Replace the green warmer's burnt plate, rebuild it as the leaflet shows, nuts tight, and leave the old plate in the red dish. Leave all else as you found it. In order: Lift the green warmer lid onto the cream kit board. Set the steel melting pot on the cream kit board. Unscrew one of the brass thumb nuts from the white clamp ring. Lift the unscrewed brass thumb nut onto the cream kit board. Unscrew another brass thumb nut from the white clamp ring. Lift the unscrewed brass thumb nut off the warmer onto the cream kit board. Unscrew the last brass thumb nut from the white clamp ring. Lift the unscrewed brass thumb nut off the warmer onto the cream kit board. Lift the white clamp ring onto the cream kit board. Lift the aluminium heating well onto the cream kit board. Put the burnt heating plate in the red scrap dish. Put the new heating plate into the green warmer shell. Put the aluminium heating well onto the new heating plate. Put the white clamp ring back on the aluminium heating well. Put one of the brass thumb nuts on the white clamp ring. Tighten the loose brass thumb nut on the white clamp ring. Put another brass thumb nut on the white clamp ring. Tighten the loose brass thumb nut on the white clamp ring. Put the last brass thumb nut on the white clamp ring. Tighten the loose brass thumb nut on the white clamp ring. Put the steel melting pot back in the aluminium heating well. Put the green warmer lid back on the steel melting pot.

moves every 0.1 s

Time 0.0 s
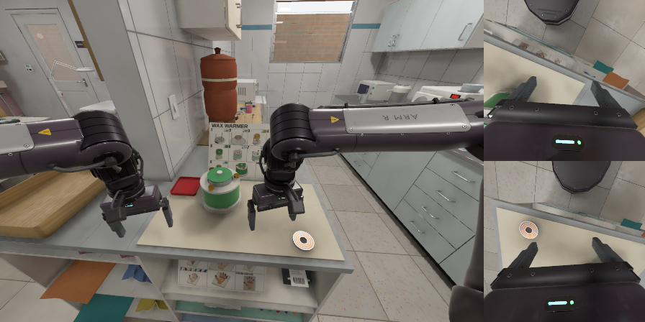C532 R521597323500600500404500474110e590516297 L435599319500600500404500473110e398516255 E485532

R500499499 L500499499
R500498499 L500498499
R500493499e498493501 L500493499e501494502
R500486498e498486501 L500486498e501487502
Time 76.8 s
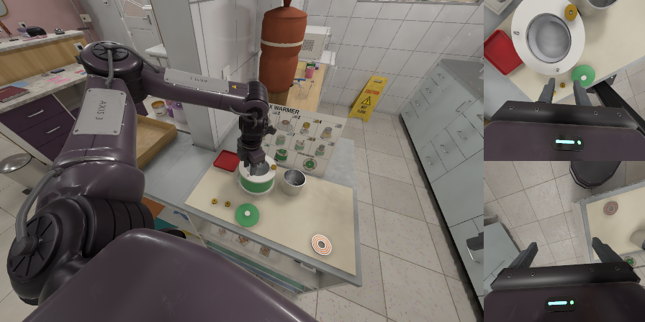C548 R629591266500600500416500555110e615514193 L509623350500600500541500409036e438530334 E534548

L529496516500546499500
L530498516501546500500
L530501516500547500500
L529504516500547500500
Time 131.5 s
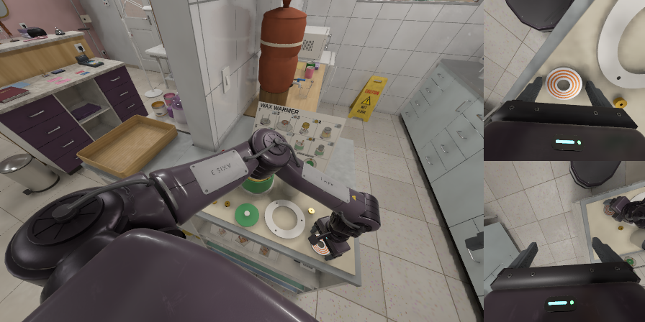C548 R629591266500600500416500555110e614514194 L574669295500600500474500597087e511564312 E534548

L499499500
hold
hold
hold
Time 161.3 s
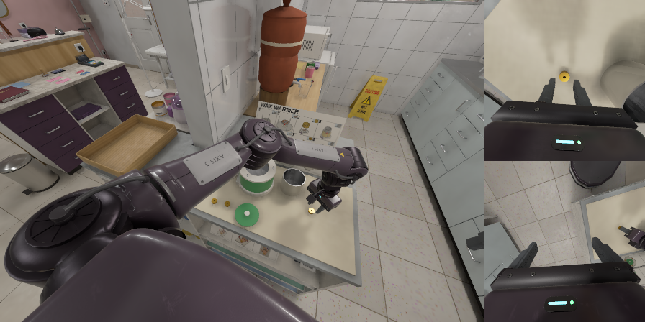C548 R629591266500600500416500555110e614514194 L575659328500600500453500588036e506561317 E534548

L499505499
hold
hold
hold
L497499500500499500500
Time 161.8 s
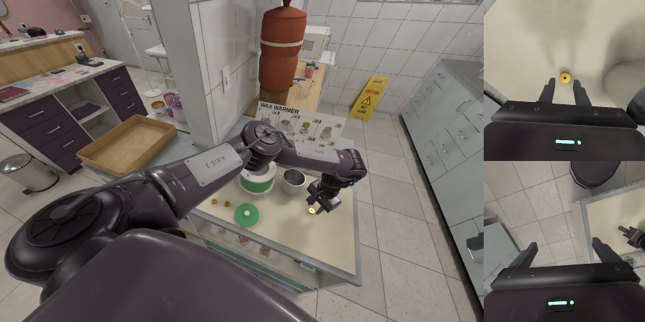C548 R629591266500600500416500555110e614514194 L575661328500600500453500588036e507562317 E534548

hold
hold
L498499499
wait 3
L497499499
hold
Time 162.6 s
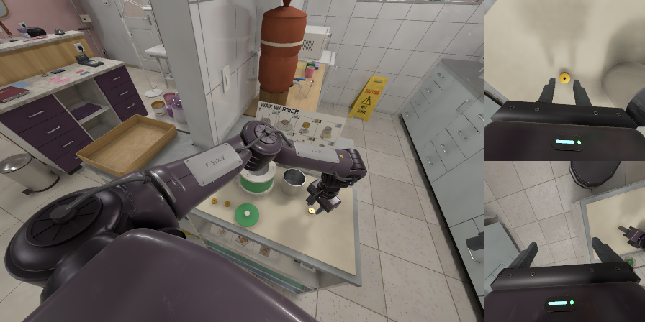C548 R629591266500600500416500555110e614514193 L575661328500600500453500588036e507562317 E534548

hold
hold
L497506499e505502495
L497512499
L498513500
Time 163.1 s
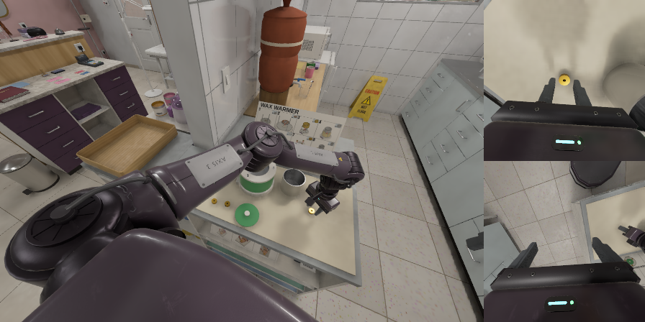C548 R629591266500600500416500555110e614514193 L574664328500600500453500588036e507563316 E534548

L498511500
L498509499
L498507499
hold
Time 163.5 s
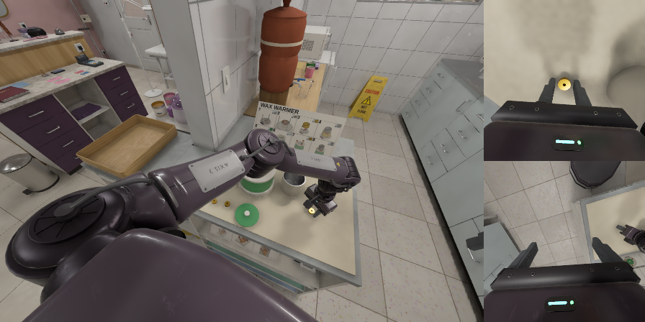C548 R629591266500600500416500555110e614514193 L575668328500600500453500588036e508566314 E534548

hold
L497499499500500500477
hold
hold
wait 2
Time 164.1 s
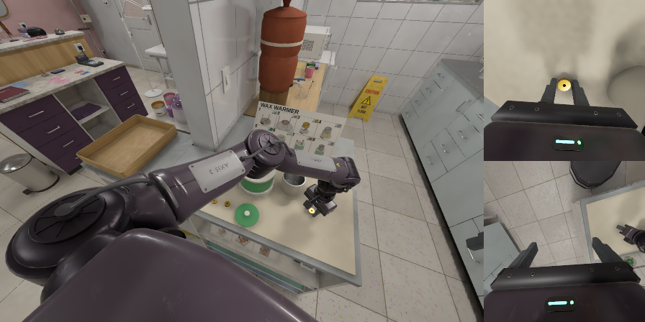C548 R629591266500600500416500555110e614514193 L574669328500600500453500588030e509566314 E534548

hold
hold
hold
L498490500
L497480501
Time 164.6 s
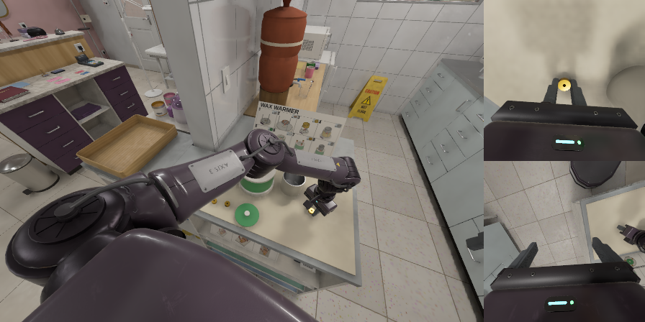C548 R629591266500600500416500555110e614514193 L574667328500600500453500588024e508565315 E534548

L491469505500497500500
L484461510500494500500
L477457519500490500500e476475522
L470459525500487500500e473468521
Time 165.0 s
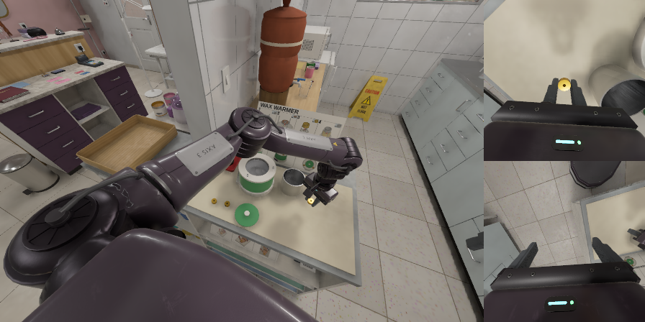C548 R629591266500600500416500555110e614514194 L569651333500600500445500583024e499556324 E534548

L466462529500485500500e470472520
L464466530500484500500e470474516
L463470531499483500500e470476513
L462473533499483500500
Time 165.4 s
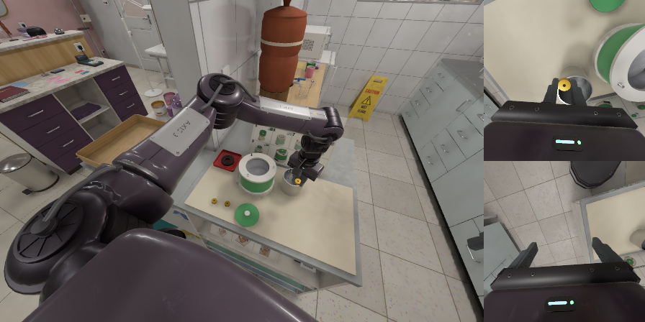C548 R629590266500600500416500555110e614514193 L556637344500600501429500570024e484542332 E534548

L461478533500483500500e471486509
L463482531500483501500e476485505
L468489527500486501500e482491503
L474496521500489500500
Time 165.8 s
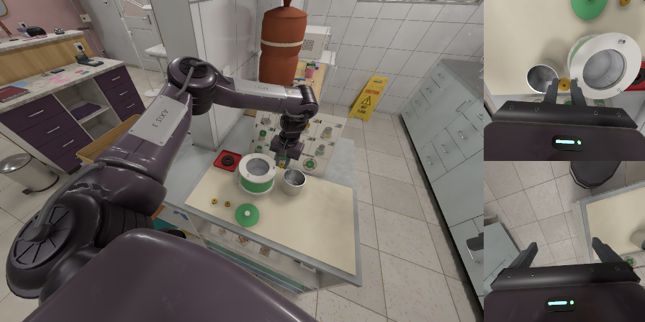C548 R629591266500600500416500555110e615514193 L539629360500600500412500547024e472537335 E534548

L483503514500492500500
L491506507
L496505502501499500500
hold
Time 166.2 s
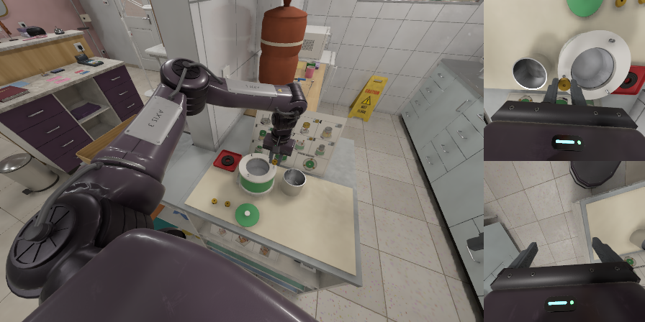C548 R629591266500600500416500555110e614514193 L534630364500600500409500541024e468538336 E534548

hold
hold
hold
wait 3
L500499499
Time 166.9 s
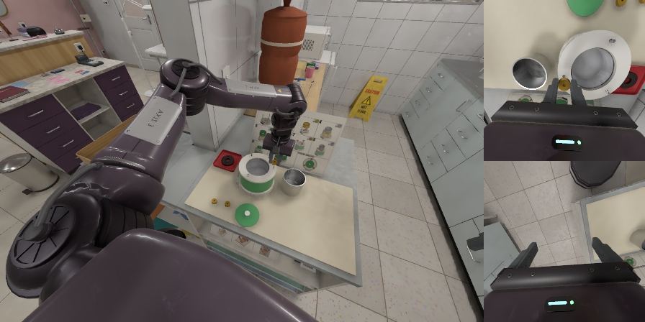C548 R629591266500600500416500555110e614514193 L534630364500600500409500541024e468538336 E534548

hold
L499500499
hold
hold
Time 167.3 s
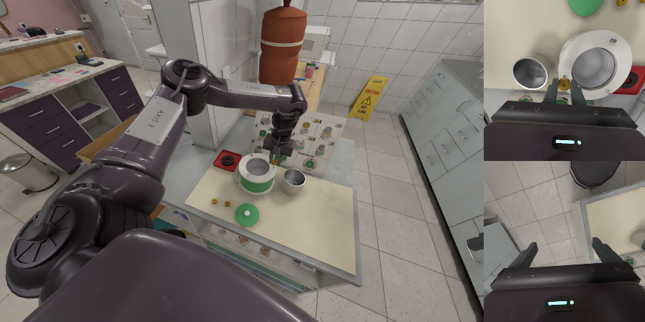C548 R629591266500600500416500555110e614514193 L534631364500600500409500541024e468538336 E534548

hold
L498501499
L498504499
L498505500
L499505500
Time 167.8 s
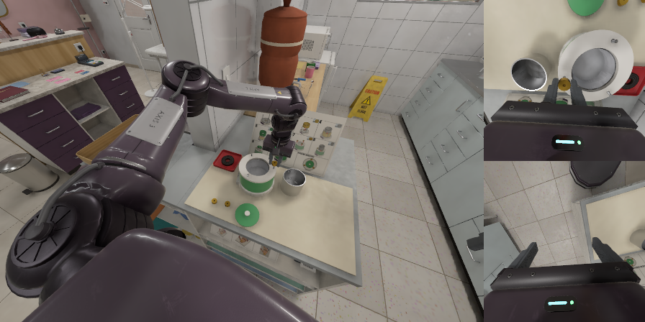C548 R629591266500600500416500555110e614514193 L534632364500600500409500541024e469539336 E534548

L499505499
L499505499
L498505499
L498505500
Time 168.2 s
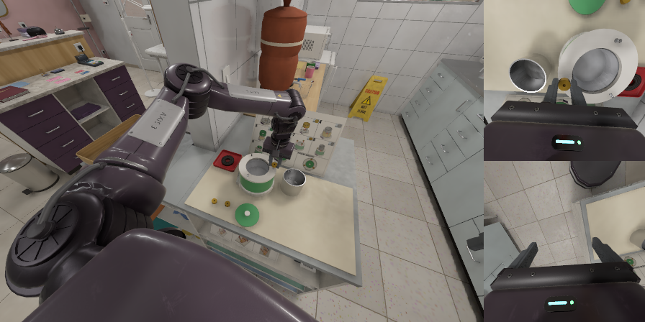C548 R629591266500600500416500555110e614514193 L534635364500600500409500541024e469541337 E534548

L498504500
L499504499
L499505499
L498503499
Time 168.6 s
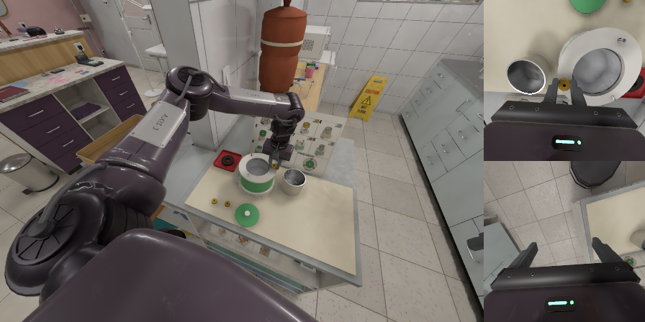C548 R629591266500600500416500555110e614514193 L534637364500600500409500541024e469542337 E534548

hold
L499500499
hold
hold
L499500499500511500500
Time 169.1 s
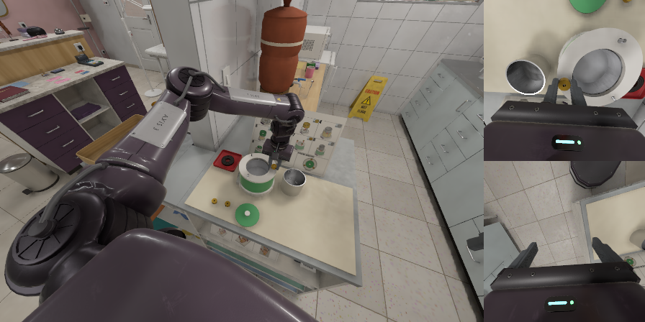C548 R629591266500600500416500555110e615514193 L534637364500600500410500543024e470542337 E534548

L499500499500527500500
L499500499500541500500e508491497
L499500499500551500500
L499500499500557500500
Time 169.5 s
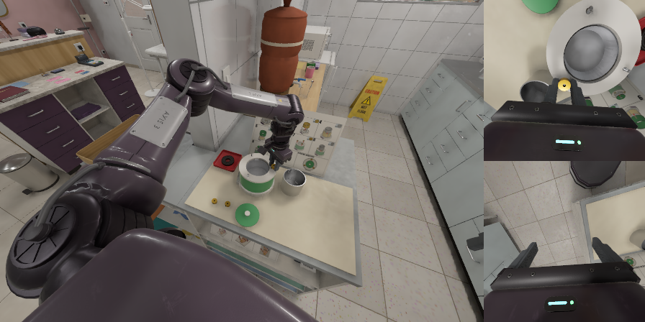C548 R629591266500600500416500555110e615514193 L534638364500600500456500590024e471538336 E534548

L499500499500558500500
L499500499500558500500e507498498
L499500499500558500500e505501499
L499500499500558500500e505501499
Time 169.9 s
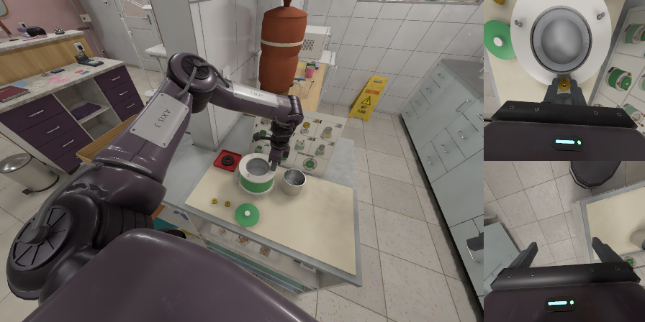C548 R629591266500600500416500555110e615514193 L534637364500600500542500591024e472536335 E534548

L499500499500559500500e503504500
L499500499500559500500
L499500499500558500500e502503500
L499500499500558500500e503504500
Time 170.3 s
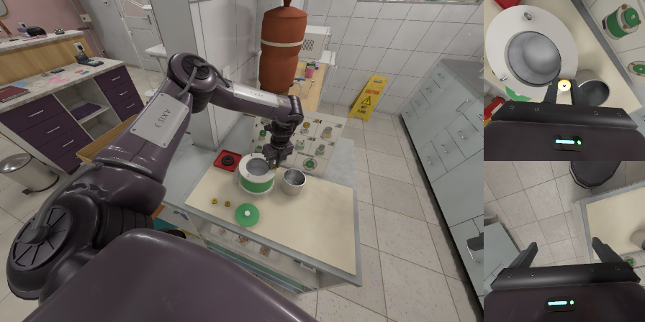C548 R629590266500600500416500555110e614514193 L534637364500600500597500523024e472536335 E534548

L499500499500558500500e503504500
L499500499500558500500e503503500
L499500499500558500500
L499500499500558500500e504501499
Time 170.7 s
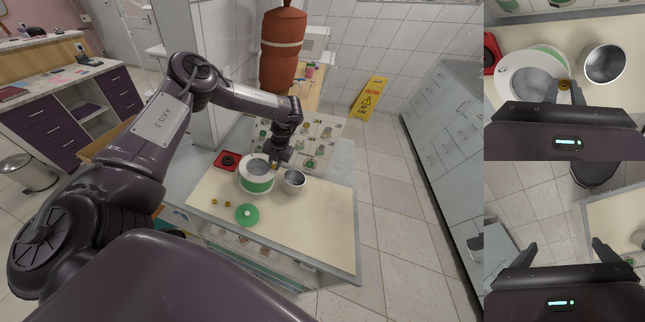C548 R629591266500600500416500555110e615514193 L534638364500600500579500438024e472535335 E534548

L499500499500558500500e502507501
L499500499500558500500e504504500
L498500499500558500500e504500499
L498500499500559500500e504501499
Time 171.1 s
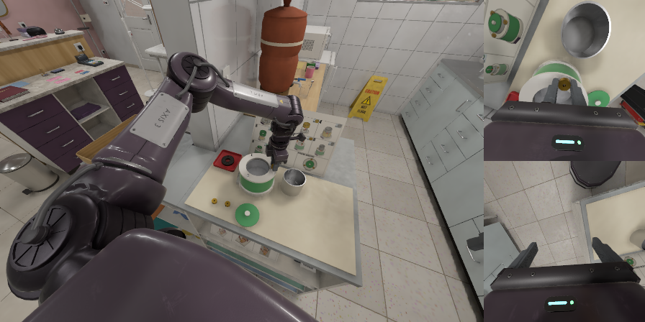C548 R629590266500600500416500555110e614514193 L534637364500600500501500400024e472535335 E534548

L498500499500558500500e504504500
L499500499500558500500
L499500499500558500510
L499500499500540500507
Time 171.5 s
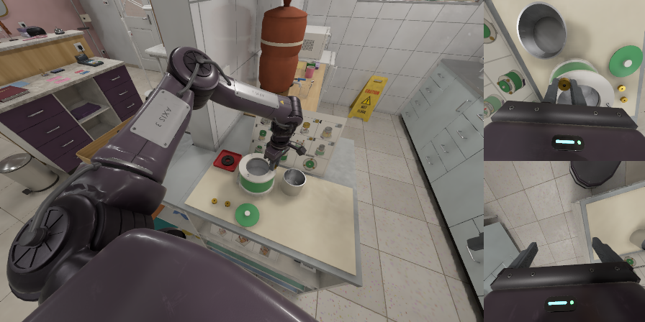C548 R629590266500600500416500555110e615514193 L534638364500600500425500433024e473533334 E534548

Le504503500
L499500499500490500500e498514504
L498500500500472500500
L497500500500459500500
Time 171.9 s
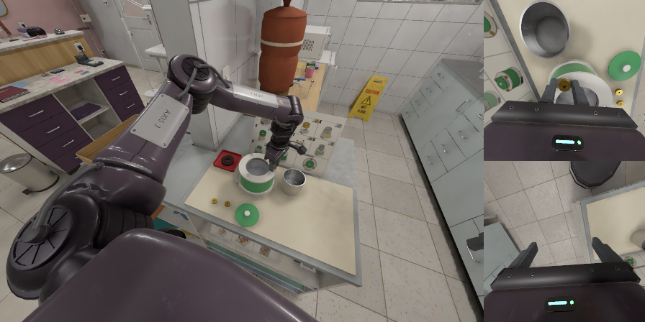C548 R629591266500600500416500555110e614514193 L534638364500600500442500418031e472536335 E534548

L498499500500448500500
L498499499500443500500
L498500499500442500500e499513502
L498500500500442500500
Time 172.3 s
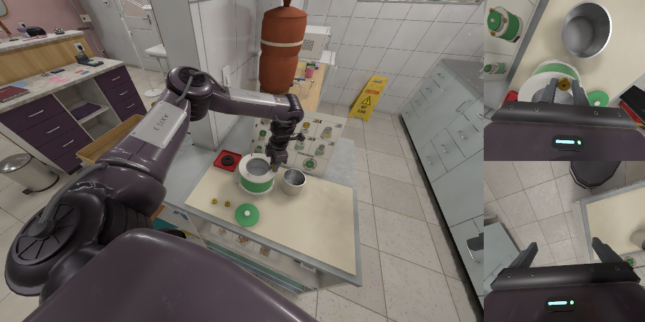C548 R629590266500600500416500555110e614514193 L534638364500600500525500403031e470542337 E534548

L499499500500442500500
L499499499500442500500e503507500
L498500499500442500500e505500499
L499499499500442500500
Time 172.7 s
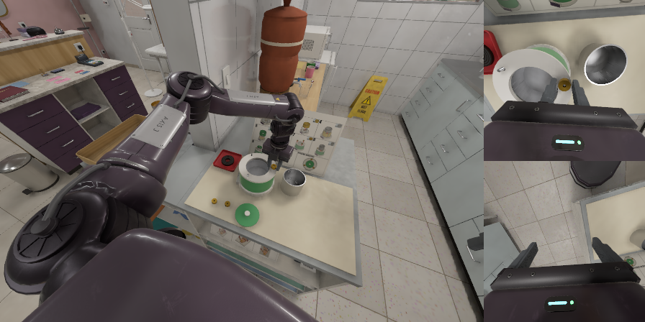C548 R629590266500600500416500555110e614514193 L534638364500600500591500459031e469545337 E534548

L499499499500442500500e505501499
L498500499500442500500e504499499
L499499499500442500500e505500499
L498499499500442500500e505500499
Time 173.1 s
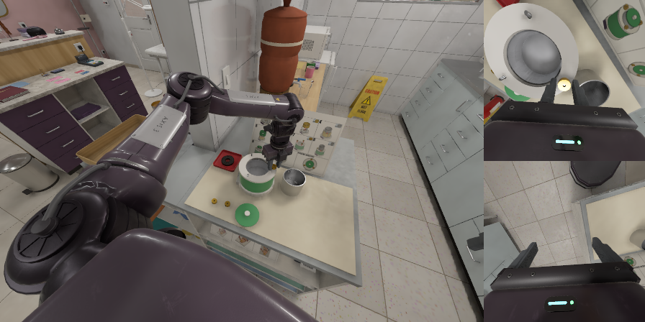C548 R629590266500600500416500555110e614514193 L534638364500600500589500545031e469545337 E534548

L498499500500442500500e505501499
L498499499500441500500e505501499
L498500499500441500500e505501499
L499500499500442500500
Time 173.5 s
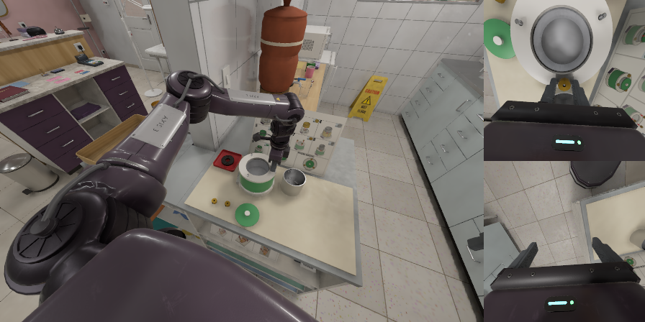C548 R629590266500600500416500555110e614514193 L534638364500600500520500598031e469544337 E534548

L499499499500442500500e505501499
L498499500500442500500
L499499500500442500500e502501500
L498500499500441500500e504497499
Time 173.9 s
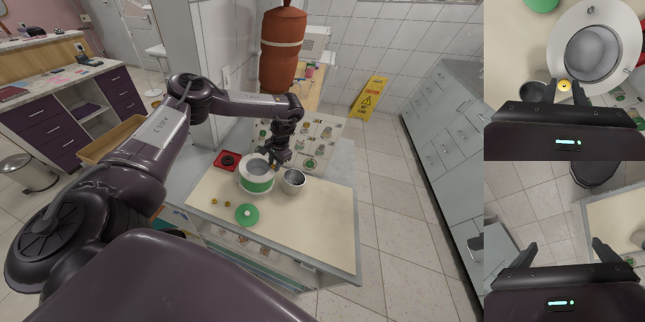C548 R629590266500600500416500555110e614514193 L534638364500600500436500577031e469545337 E534548

L499499499500443500485
L498499498500461500500e502505500
L498500499
L499499500500509499500
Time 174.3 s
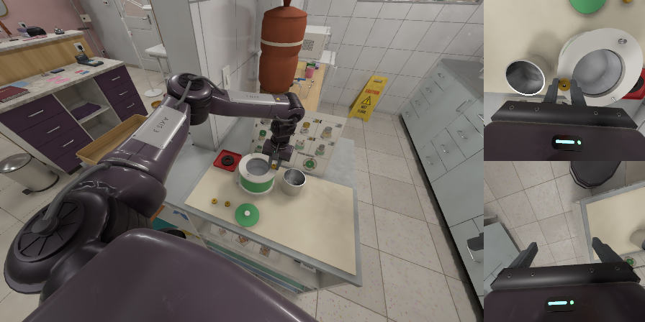C548 R629590266500600500416500555110e614514193 L534638364500600500409500542023e469545337 E534548

L499500500500527499500
L499500500500542500500
L499500500500552500500e508488497
L499500499500557500500
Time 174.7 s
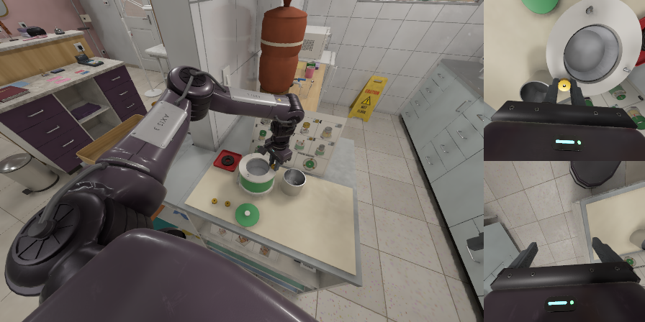C548 R629590266500600500416500555110e615514193 L534638364500600500456500590022e470542337 E534548

L499500499500558500500
L499500499500558500500e508488496
L499500499500558500500
L499500499500558500500e506497498
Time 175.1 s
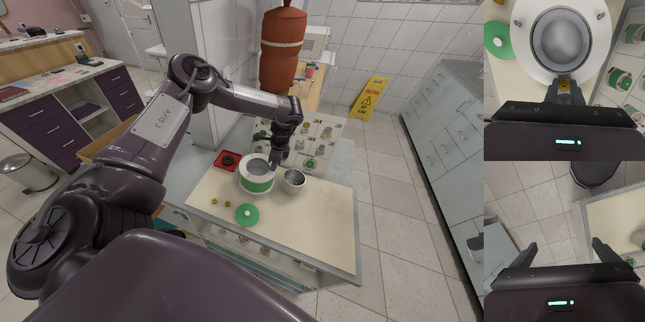C548 R629591266500600500416500555110e615514193 L534638364500600500543500590022e472536335 E534548

L499500499500558500500e502503500
L499500499500558500500e503504500
L499500499500559500500e503504500
L499500499500559500500
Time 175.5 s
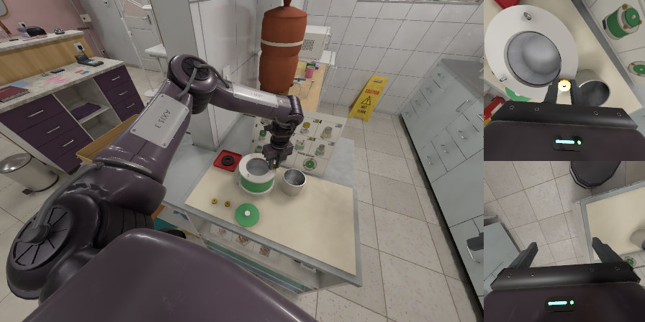C548 R629590266500600500416500555110e615514193 L534638364500600500597500523022e472537335 E534548

L499500499500558500500e504501499
L499500499500558500500e502504500
L499500499500558500500e503503500
L498500499500558500500e504503500
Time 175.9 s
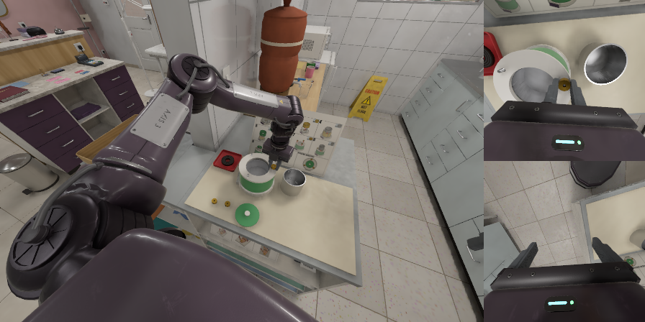C548 R629590266500600500416500555110e614514193 L534638364500600500579500439022e472536335 E534548

L498500499500558500500e503503500
L498500499500558500500e502503500
L498500499500559500500
L498500499500559500500e505501499
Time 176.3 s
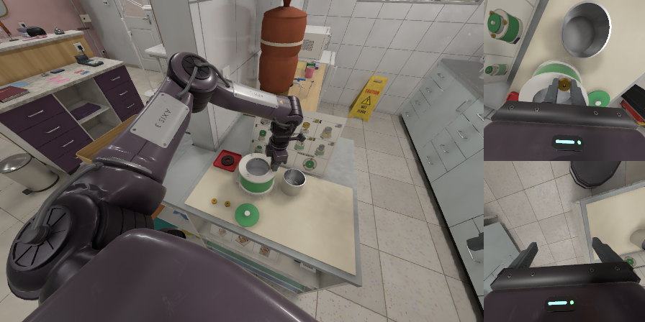C548 R629591266500600500416500555110e614514193 L534638364500600500501500400022e472536335 E534548

L498500499500558500500e503504500
L498500499500558500500e503504500
L498500499500557500510
L498500499500539500509
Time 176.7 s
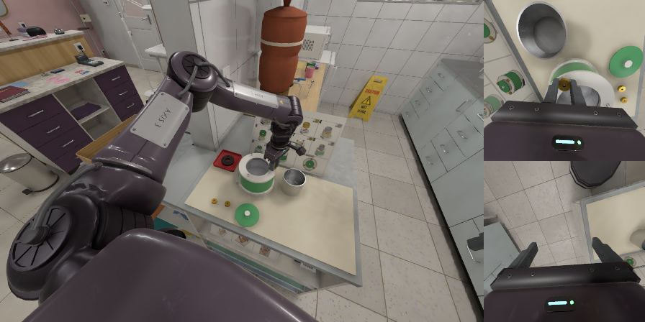C548 R629590266500600500416500555110e614514193 L534638364500600500426500433022e472535335 E534548

L498500499500515500500
hold
hold
hold
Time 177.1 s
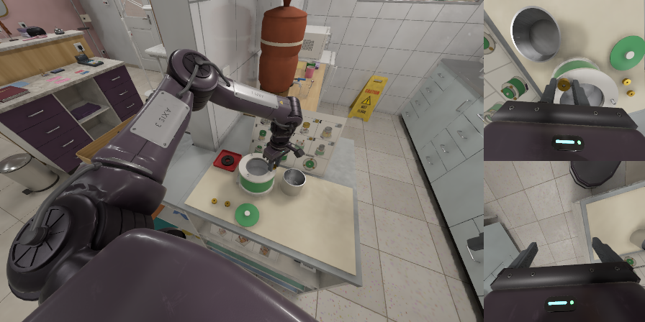C548 R629590266500600500416500555110e614514193 L534638364500600500422500438031e473534334 E534548

L499499500
hold
hold
L499499499500484500500
L499499499500467500500
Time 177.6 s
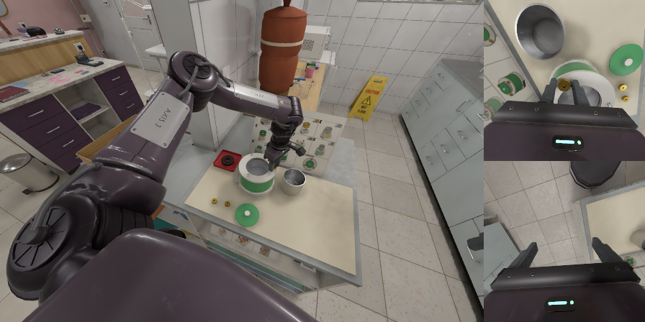C548 R629590266500600500416500555110e614514193 L534638364500600500434500425031e473535335 E534548

L498500500500455500500
L498500500500446500500
L498499500500442500500
L498499499500442500500
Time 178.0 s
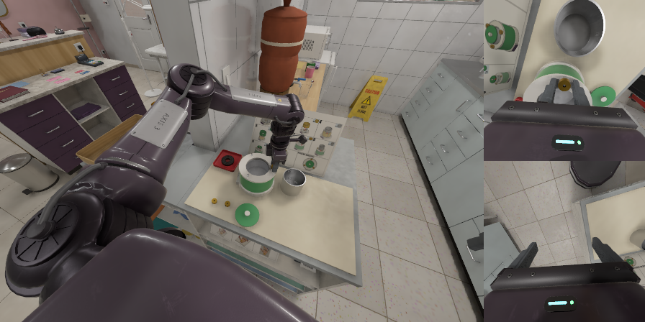C548 R629590266500600500416500555110e614514193 L534638364500600500510500400031e470541336 E534548

L498500499500442500500
L498500499501442500500e500509501
L499499500501442500500
L499499499500442500500e505501499
